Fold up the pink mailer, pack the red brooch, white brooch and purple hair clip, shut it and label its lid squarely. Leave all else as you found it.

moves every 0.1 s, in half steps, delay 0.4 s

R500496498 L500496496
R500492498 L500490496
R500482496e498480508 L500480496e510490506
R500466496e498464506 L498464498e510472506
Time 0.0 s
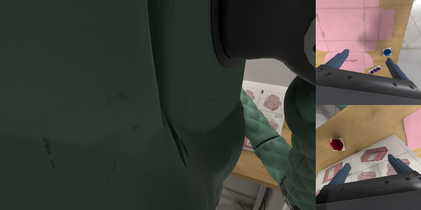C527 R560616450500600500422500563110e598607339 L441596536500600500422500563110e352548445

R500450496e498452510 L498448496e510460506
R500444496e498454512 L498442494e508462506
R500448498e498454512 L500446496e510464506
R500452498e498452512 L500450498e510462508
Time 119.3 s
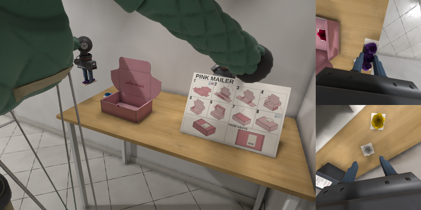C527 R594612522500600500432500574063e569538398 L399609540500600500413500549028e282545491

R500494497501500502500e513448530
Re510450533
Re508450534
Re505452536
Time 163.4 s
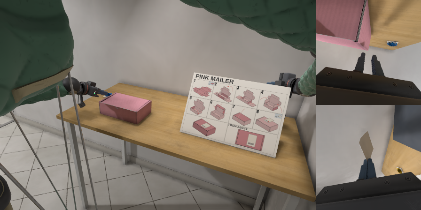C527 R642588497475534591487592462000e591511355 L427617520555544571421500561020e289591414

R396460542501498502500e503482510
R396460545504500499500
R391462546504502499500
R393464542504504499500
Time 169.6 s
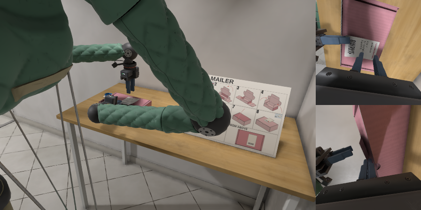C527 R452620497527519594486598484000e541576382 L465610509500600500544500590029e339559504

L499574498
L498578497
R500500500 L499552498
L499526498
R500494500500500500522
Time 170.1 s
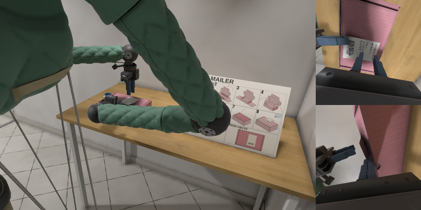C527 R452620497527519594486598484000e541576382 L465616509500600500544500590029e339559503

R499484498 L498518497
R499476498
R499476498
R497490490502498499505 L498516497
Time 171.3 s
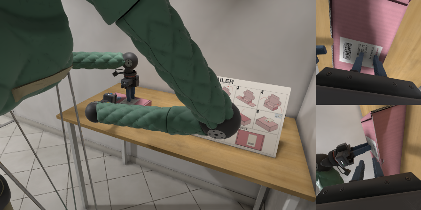C527 R454613485526521594486597482029e546574376 L465622509500600500544500590029e339562501

R534476459 L480514467
L493528488
R500498500 L499522498
hold
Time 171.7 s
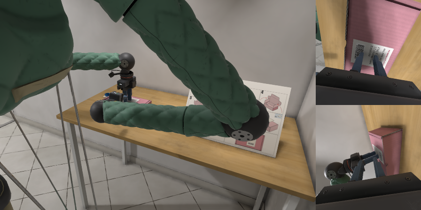C527 R465605470526522594485597481029e557566364 L461621500500600500544500590029e336564499

hold
L499516498
hold
hold
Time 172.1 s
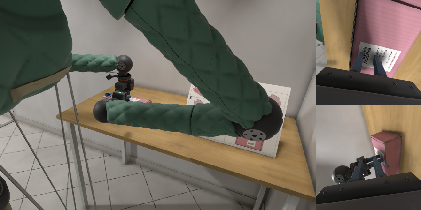C527 R468603467526523594485597481029e561562359 L460623498501600501544499590029e333565497

hold
hold
R497498500
hold
R497498500
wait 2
L488482504
L473450514
L451434528
L428440535
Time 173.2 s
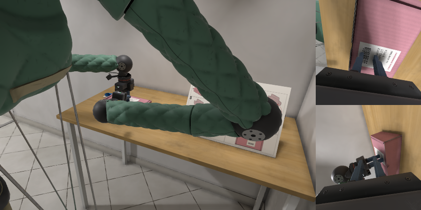C527 R468604467526523594485597481029e561562359 L460623498501600501544499590029e334565497

L416446539
L418448541
L416452545
L415458547
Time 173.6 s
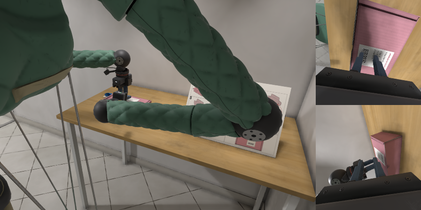C527 R468604468526523594484597481029e561562359 L455616501500600500544500590029e329561500

L414462549e423446508
L419464545
L445474530
L480490507
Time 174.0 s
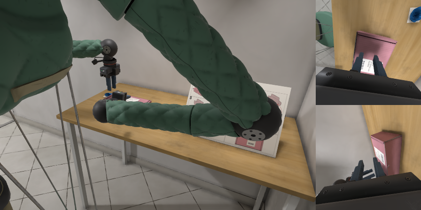C527 R467603467526523594485597481029e561562359 L438606509500600500544500590029e312553502

hold
hold
hold
L500496497
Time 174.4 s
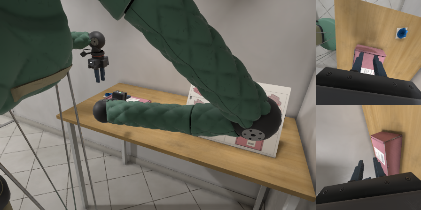C527 R468603467526523594485597481029e561562359 L422599518500600500544500590029e297543502

hold
hold
hold
hold
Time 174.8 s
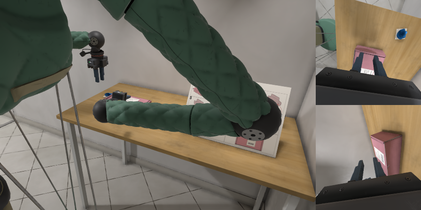C527 R468604467526523594485597481029e561562359 L422599518500600500544500590029e297543502

hold
hold
hold
hold
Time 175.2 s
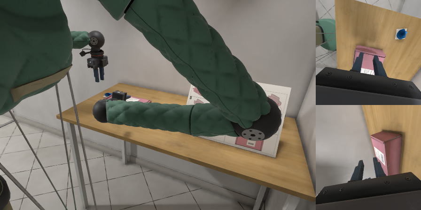C527 R467603467526523594485597481029e561562359 L422599518500600500544500590029e297543502

hold
hold
hold
hold
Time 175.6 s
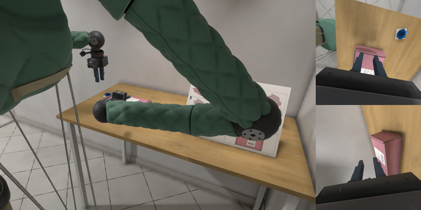C527 R468604467526523594485597481029e561562359 L422599518500600500544500590029e297543502

done
